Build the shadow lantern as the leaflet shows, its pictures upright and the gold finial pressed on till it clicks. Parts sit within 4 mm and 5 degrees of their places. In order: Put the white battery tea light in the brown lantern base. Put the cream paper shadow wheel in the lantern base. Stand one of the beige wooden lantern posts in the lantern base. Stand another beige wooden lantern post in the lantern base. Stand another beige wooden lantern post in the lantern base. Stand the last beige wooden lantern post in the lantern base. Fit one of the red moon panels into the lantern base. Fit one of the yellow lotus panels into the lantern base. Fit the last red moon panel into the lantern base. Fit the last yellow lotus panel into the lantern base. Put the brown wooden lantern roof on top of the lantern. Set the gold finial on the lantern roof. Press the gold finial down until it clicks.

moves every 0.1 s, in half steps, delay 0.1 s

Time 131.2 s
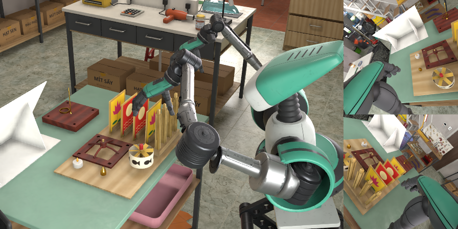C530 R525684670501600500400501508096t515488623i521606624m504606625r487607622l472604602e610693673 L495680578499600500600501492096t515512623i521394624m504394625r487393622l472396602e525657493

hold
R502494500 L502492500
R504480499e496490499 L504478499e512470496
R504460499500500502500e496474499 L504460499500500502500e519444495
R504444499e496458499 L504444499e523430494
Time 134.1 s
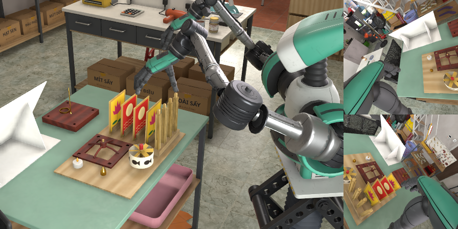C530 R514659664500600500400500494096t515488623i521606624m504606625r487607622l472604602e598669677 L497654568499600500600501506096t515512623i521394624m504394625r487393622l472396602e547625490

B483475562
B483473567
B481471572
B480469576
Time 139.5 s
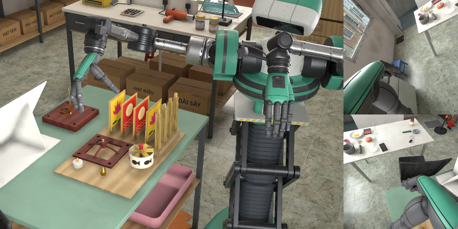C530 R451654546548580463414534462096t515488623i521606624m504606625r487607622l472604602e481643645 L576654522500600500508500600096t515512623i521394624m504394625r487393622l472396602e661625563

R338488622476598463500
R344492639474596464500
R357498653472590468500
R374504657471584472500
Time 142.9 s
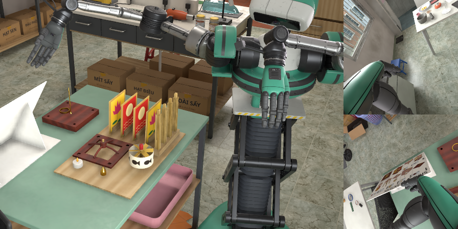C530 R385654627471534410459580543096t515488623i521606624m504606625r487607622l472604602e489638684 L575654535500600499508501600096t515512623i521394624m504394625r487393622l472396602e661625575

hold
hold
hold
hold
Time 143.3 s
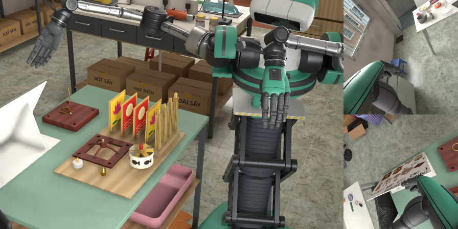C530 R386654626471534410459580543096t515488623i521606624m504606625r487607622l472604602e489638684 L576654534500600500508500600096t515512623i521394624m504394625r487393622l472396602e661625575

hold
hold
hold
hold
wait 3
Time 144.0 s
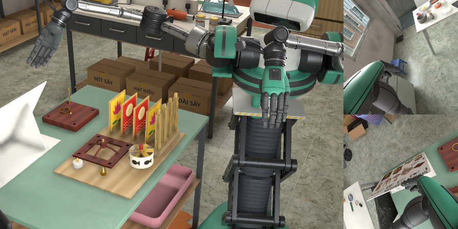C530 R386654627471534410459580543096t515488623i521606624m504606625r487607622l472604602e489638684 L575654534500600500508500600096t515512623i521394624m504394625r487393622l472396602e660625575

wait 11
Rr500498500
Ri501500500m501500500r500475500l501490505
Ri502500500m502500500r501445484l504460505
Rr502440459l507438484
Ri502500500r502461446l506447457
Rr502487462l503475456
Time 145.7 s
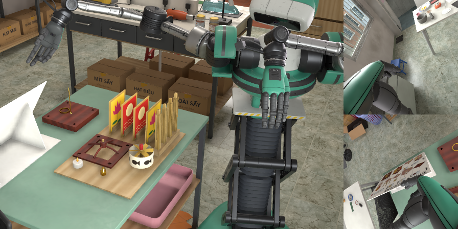C530 R386654627471534410459580543096t515488623i523605624m506606625r488553606l476564607e489638684 L575654534500600500508500600096t515512623i521394624m504394625r487393622l472396602e660625575

Rl500497472
Rr500500495l500500493
R502500500502498500500t500503501i500494501m500497500r500500498l500501496
R507506495507494503500t500509501i500488501m500491500
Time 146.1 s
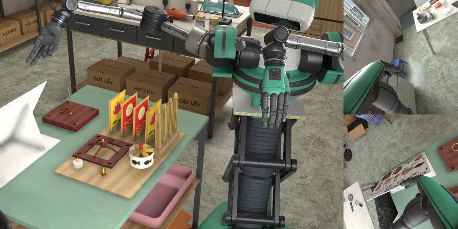C530 R386654627471534410459580543096t515488623i524605624m506606625r490540567l478539562e489638684 L575654534500600500508500600096t515512623i521394624m504394625r487393622l472396602e660625575

R514514490513488506500t500511501i500486501m500488500
R522524486520482511500t500512500i500488500m500488500l501500499
R528528483526478512500t500511500i500489500m500488500
R531532481528476512500t500511500i500496500m500489500
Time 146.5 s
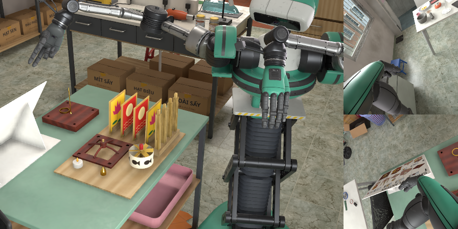C530 R388657625477540412453575547078t515499624i524590626m506595625r490540566l478539560e490638685 L575654534500600500508500600096t515512623i521394624m504394625r487393622l472396602e660625575

R531532479530474511500t500507500i500496500m500495500
R531532479531474513500t500501500i500500499m501500500
R531532479529474514500t500509500i500494500m500496500r500500499l500500499
R531530479528476512500t500501500i500499500m500498500r499500500l500500501
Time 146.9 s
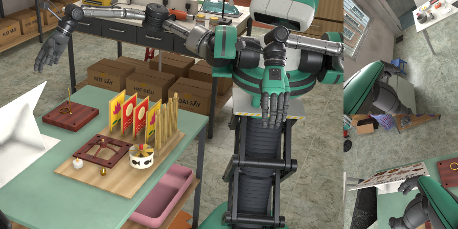C530 R395664621488557419438560551061t515509624i524584625m506586625r490540566l479539559e492637687 L575654534500600500508500600096t515512623i521394624m504394625r487393622l472396602e660625575

R531532479528476512500t500509499i500496500m500495499r500500499l500500499
R533532478528474512500t500497500i500502500m501500500r500500501l500500501
R533532478529474514500
R531532479531476513500m500501500
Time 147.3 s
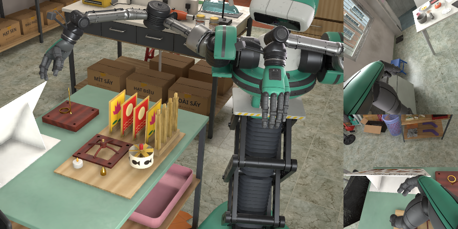C530 R401671617496571430425544549052t515515624i524581625m506582625r490540566l479539559e493635688 L575654534500600500508500600096t515512623i521394624m504394625r487393622l472396602e660625575

R533532476528476512500
R533532476528474512500
R533532476528474512500
R533534478528474512500r500500499
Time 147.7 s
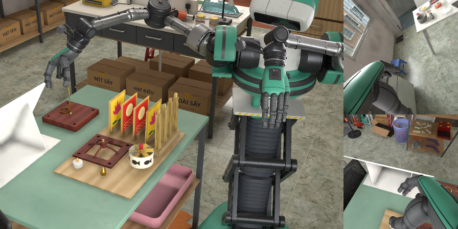C530 R408678613500584445414527542058t515510624i524583625m506583625r490540567l479539560e494632687 L575654534500600500508500600096t515512623i521394624m504394625r487393622l472396602e660625575

R533534476528476512500
R533534476529476514500
R535536476529474514500
R535542476529474514500
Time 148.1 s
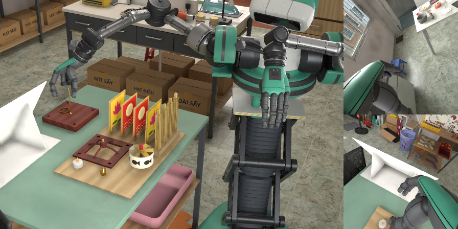C530 R415686609500593464405512530058t515510624i524583625m506583625r490540566l479539560e493629685 L575654534500600500508500600096t515512623i521394624m504394625r487393622l472396602e660625575

R535552476528476512500
R531570479526478512500
R527586481524480510500
R520596487517484507500
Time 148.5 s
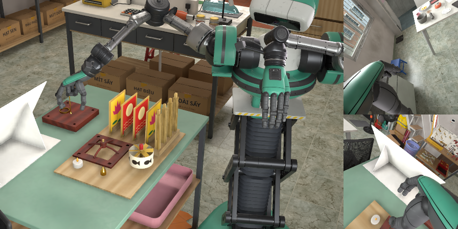C530 R421697605497598483401499514058t515510624i524583625m506583625r490540566l479539560e492628681 L576654534500600500508500600096t515512623i521394624m504394625r487393622l472396602e660625575

R513598490511490504500
R506596497
R502596500
R500594500
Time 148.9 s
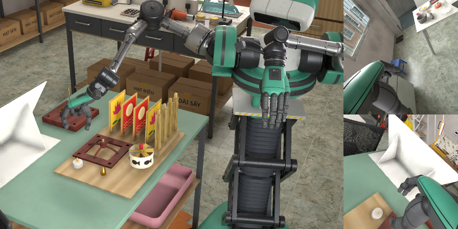C530 R424717603494599492400495506058t515510624i524583625m506583625r490540566l479539560e487632675 L575654534500600500508500600096t515512623i521394624m504394625r487393622l472396602e660625575

R500590500
R500576500
R500556500
R502528500
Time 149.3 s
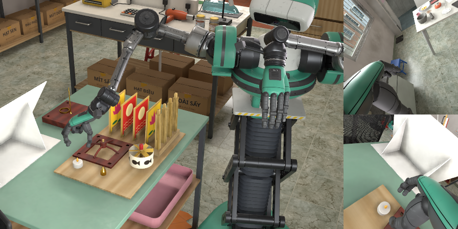C530 R424735604494599492400495506058t515510624i524583625m506583625r490540566l479539560e484639669 L575654534500600500508500600096t515512623i521394624m504394625r487393622l472396602e661625575

hold
hold
hold
hold
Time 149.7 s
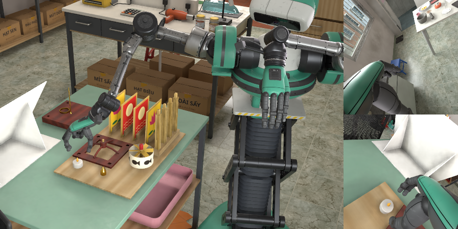C530 R424739604494599491400495506058t515510624i524583625m506583625r490540566l479539560e483640667 L576654534500600500508500600096t515512623i521394624m504394625r487393622l472396602e661625575

hold
R498498500
hold
R500498500
hold
Rt500501500i500499500
R497508494m500499500
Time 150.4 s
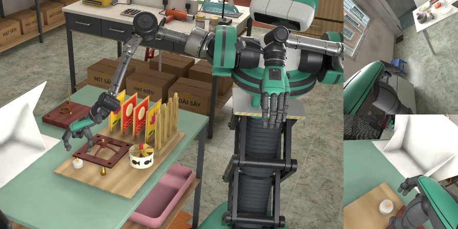C530 R424738604494599491400495506058t515510624i524583625m506583625r490540566l479539560e483640667 L575654534500600500508500600096t515512623i521394624m504394625r487393622l472396602e660625575

R493524485t500506500i500497500m500498500l500500499
R493540483t500503500
R496548488t500503500
R499546496t500509499i500495500m500495500r500501498l501500498
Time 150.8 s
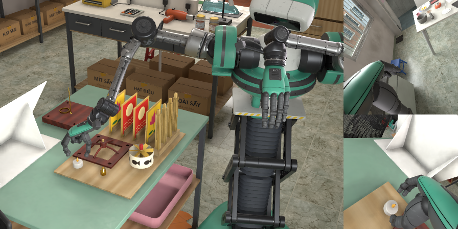C530 R423744601494599492400495506052t515514624i524581625m506581625r490540566l478539559e482644664 L575654534500600500508500600096t515512623i521394624m504394625r487393622l472396602e660625575

R500540500t500501500i500499500m500500501r500500501l501500500
R500526502t500507500i500496500m500496500r500500499
R500510502500500500500t500497500i500501500m500499500r500500501l500500501
R502502500m500499500
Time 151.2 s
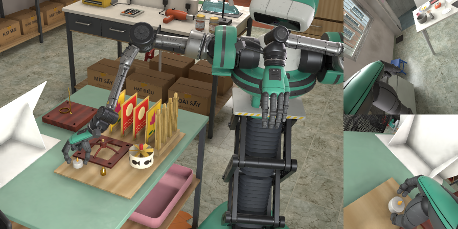C530 R423751601494599491400495506044t515519624i524577625m506578625r490540565l479539559e480648661 L575654534500600500508500600096t515512623i521394624m504394625r487393622l472396602e660625575

Rt500499500i500499500m500499500r500500501
Rt500504500i500495500m500495500
hold
Rt500504500i500495500m500495500
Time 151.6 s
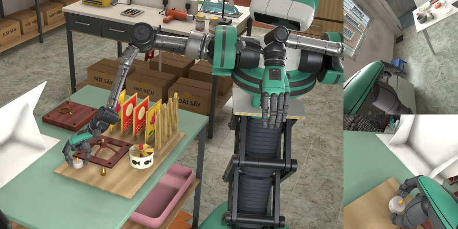C530 R423751601494599492400495506041t515519624i524575625m506575625r490540566l479539559e480648661 L575654534500600500508500600096t515512623i521394624m504394625r487393622l472396602e660625575

Rt500504500i500495500m500495500
Ri500495500m500495500
Rt500504500i500495500m500495500
Rt500499500i500494500m500500499
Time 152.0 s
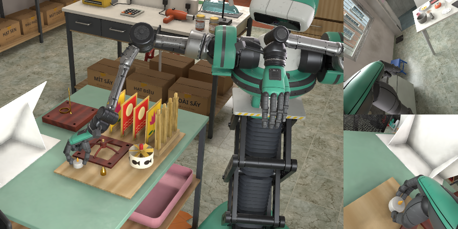C530 R423751601494599492400495506032t515522624i524570626m506570625r490540566l479539559e480648661 L575654534500600500508500600096t515512623i521394624m504394625r487393622l472396602e660625575

Rt500505499i500498499m500498499
Rt500512497i499496498m500496498r500500497l500500498
Rt501520495i499494498m500492498
Rt501515497i499494499m500494499r500500497l501500497
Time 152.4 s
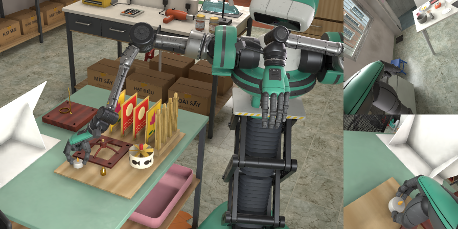C530 R423751601494599492400495506030t515523624i524568625m506569625r490540565l479539558e480648661 L575654534500600500508500600096t515512623i521394624m504394625r487393622l472396602e660625575

Ri499493499m500493498r500500497
R500494500i499492498r500500497l501501498
R500488500m499492497r500500497l501501498
R500476500t502515496r500500497l500500498
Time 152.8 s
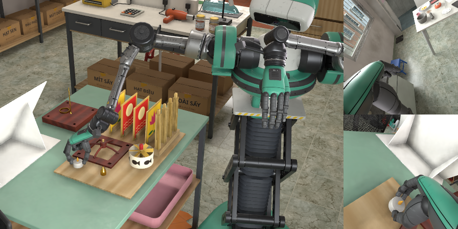C530 R423751601494599492400495506030t515524624i524568625m507569625r490540561l479540556e480648661 L575654534500600500508500600096t515512623i521394624m504394625r487393622l472396602e660625575

R500466500l500500498
R500462502t502516496r500501497l500500498
R502466500l500501498
R500478500
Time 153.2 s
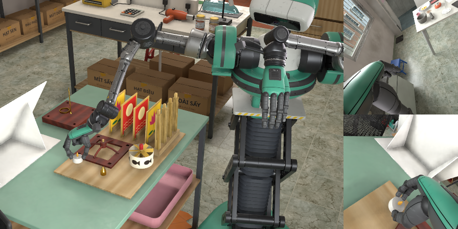C530 R423744601494599492400495506029t516524624i524568625m506568625r491540558l479540553e481645663 L575654534500600500508500600096t515512623i521394624m504394625r487393622l472396602e660625575

hold
Ri498492498r499501499l500501499
hold
hold
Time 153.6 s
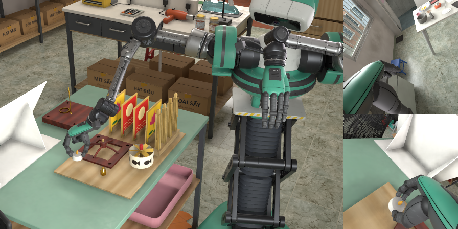C530 R423743601494599492400495506029t516524624i524568625m505568625r490541557l478541552e481644664 L575654534500600500508500600096t515512623i521394624m504394625r487393622l472396602e660625575

R501484506t501516496i499492498r500502499
R500462512
R498446537500498500500
R499446569500496500500
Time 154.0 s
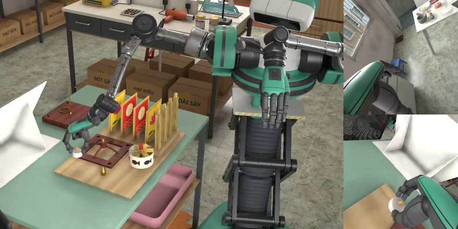C530 R423738602494599492400495506029t516524624i524568625m505568625r490543556l478542551e482641666 L575654534500600500508500600096t515512623i521394624m504394625r487393622l472396602e660625575

R497450594500494500500
R499456604500494500500
R497458604500494500500e546446557
R497458604500494500500
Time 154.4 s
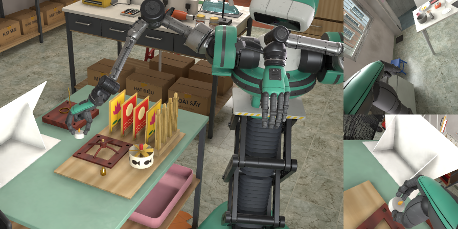C530 R423728621494599491400494502029t516524624i524568625m505568625r490543556l478542551e489629676 L576654534500600500508500600096t515512623i521394624m504394625r487393622l472396602e660625575

R492458603500494498500
R489458603502494498500
R484458602502494500500
R480458601500494500500
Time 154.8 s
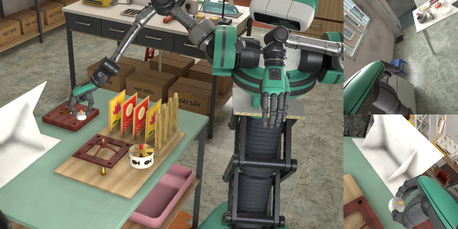C530 R421720642495600491400495498029t516524624i524568625m505568625r490543556l478542551e499619685 L576654534500600500508500600096t515512623i521394624m504394625r487393622l472396602e660625575

R475460597500494500500
R469460592500494500500e497440395
R464460587500494500500e480460380
R457458586500494500500e475490407
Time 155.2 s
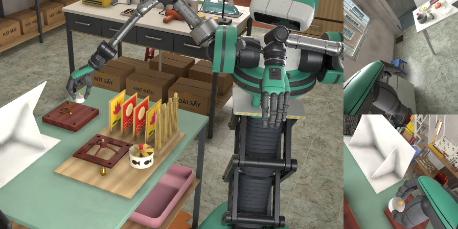C530 R416711662495599491400494493029t516524624i524568625m505568625r490543556l478542551e503608676 L576654534500600499508501600096t515512623i521394624m504394625r487393622l472396602e660625575

R454458589500494500500e472516454
R450458591500494500500e471530482
R446462592500494500500t500516496m501492497e466542502
R444468590500494500500e465554522
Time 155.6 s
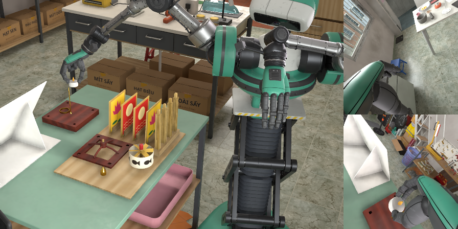C530 R406703680496599491401495489029t516524624i524568625m505568625r490543556l478542551e497609663 L575654534500600500508500600096t515512623i521394624m504394625r487393622l472396602e660625575

R443484586500494500500e463568536
R447508584
R455534572500496502500
R468562550
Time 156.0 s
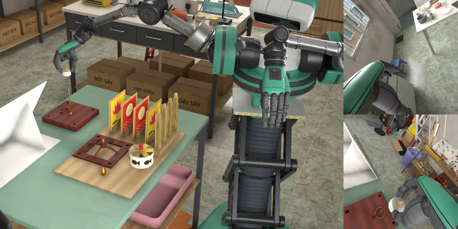C530 R396701698497600490401496485029t515524624i524568625m506568625r490543556l478542551e489623669 L575654534499600500508500600096t515512623i521394624m504394625r487393622l472396602e661625575

R480580528e486580537
R490586512e500562547
R497588505e512554561
R499586504e518558562
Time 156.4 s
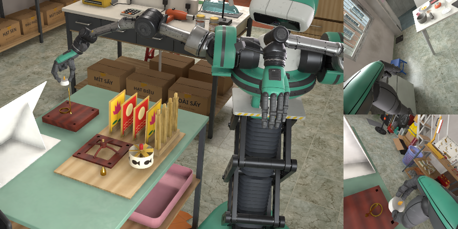C530 R392717702497599490402495483029t515524624i524568625m506568625r490543556l478542551e486640678 L575654534500600500508500600096t515512623i521394624m504394625r487393622l472396602e660625575

R501584504e517568552
R501570504502500500500e513566532
R500552502e511556520
R500526500
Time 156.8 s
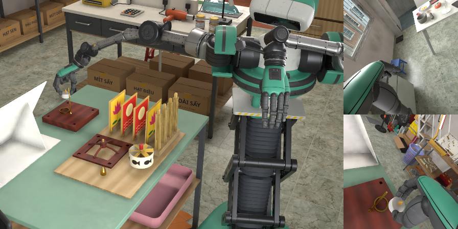C530 R392733703497599490401495484029t515524624i524568625m506568625r490543556l478542551e490653688 L575654534500600500508500600096t515512623i521394624m504394625r487393622l472396602e661625575

R500508500
hold
hold
R499510492500502500500
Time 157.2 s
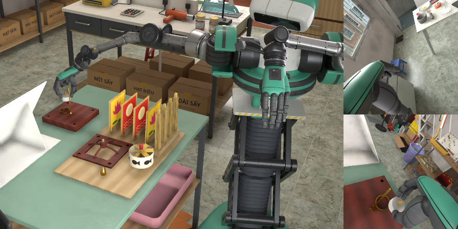C530 R392735703497600491401495484029t515524624i524568625m506569625r490543556l478542551e490657689 L576654534500600500508500600096t515512623i521394624m504394625r487393622l472396602e660625575

R497520482500504500500
R498526476500504500500e502508502
R498524476500504500500t502516496e503512506
R496524478500504500500e504516501
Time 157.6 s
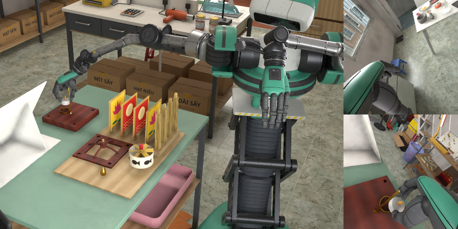C530 R391739699496600491401495486029t515524624i524568625m506569625r490543556l478542551e490658688 L575654534500600500508500600096t515512623i521394624m504394625r487393622l472396602e660625575

R497522480500504500500
R498516486
hold
hold
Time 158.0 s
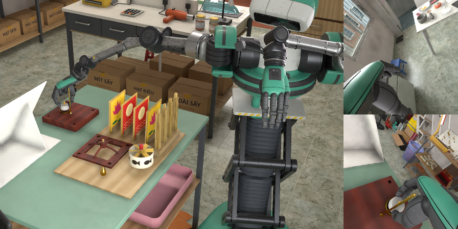C530 R391743696496600491401495488029t515524624i524568625m506568625r490543556l478542551e490660688 L575654534500600500508500600096t515512623i521394624m504394625r487393622l472396602e660625575

hold
R500502502
R500506502
R500510500
R500512500e503516504
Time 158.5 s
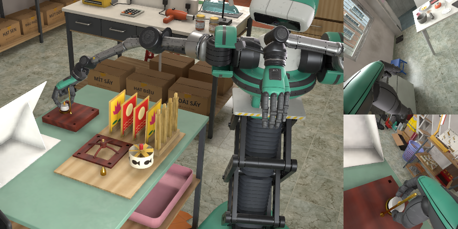C530 R391743696496599491401495488029t515524624i524568625m506568625r490543556l478542551e490661688 L576654534500600500508500600096t515512623i521394624m504394625r487393622l472396602e660625575

hold
hold
hold
hold
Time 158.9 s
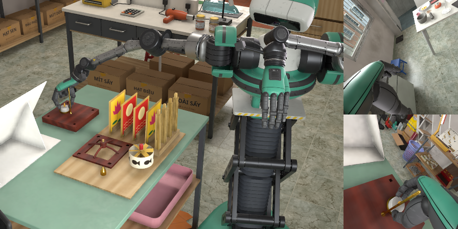C530 R391745696496600491401495488029t516524624i524568625m506568625r490543556l478542551e490663688 L575654534500600500508500600096t515512623i521394624m504394625r487393622l472396602e660625575

R500502500
R500506500
hold
hold
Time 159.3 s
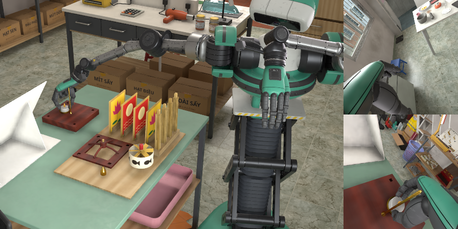C530 R391746696496599491401495488029t516524624i524568625m506568624r490543556l478542551e490664688 L575654534500600500508500600096t515512623i521394624m504394625r487393622l472396602e660625575

R500500500
hold
hold
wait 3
R500502500
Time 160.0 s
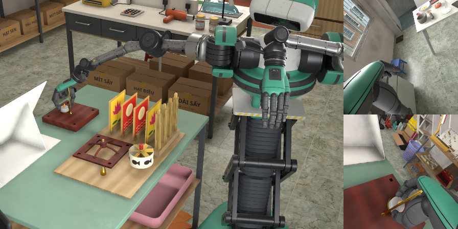C530 R391746696496600491401495488029t516524624i524568625m506568624r490543556l478542551e490664688 L576654534500600500508500600096t515512623i521394624m504394625r487393622l472396602e660625575

hold
hold
Rt501512498i499494499m500494498
Rt500504499i500498499m500498499
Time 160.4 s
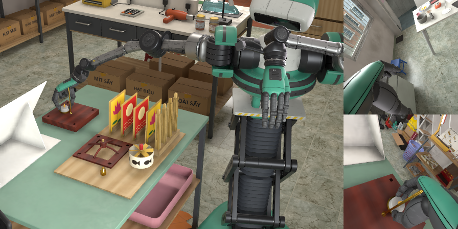C530 R391746696496600491401495488029t516524624i524568625m506568624r490543556l478542551e490665688 L576654534500600500508500600096t515512623i521394624m504394625r487393622l472396602e660625575

Rt500499500i500501500m500501500
Rt500499500i500501500m500501500
Rt500498500i500502500m500502500
Rt500498500i500502500m500502500
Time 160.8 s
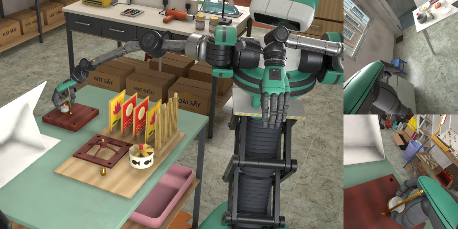C530 R391746696496600491401495488033t516522624i524570625m506570625r490543556l478542551e490665687 L575654534500600500508500600096t515512623i521394624m504394625r487393622l472396602e660625575

Rt500494500i500507500m500506500r500499501l500499501
Rr500499502l500499504
Rm500505500r500498506l500499503
Rm500502501r500499504l501499506
R500496500r500497504l501499504
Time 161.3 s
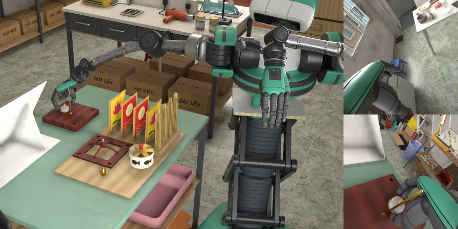C530 R391746696496600491401495488045t516517624i524577625m507576625r490542558l478541554e490665688 L575654534500600500508500600096t515512623i521394624m504394625r487393622l472396602e660625575

R500484500t499500500r500499505l500500503e506486513
R500466500l500500502e509474519
R500438502r500501503e509448521
R502416502
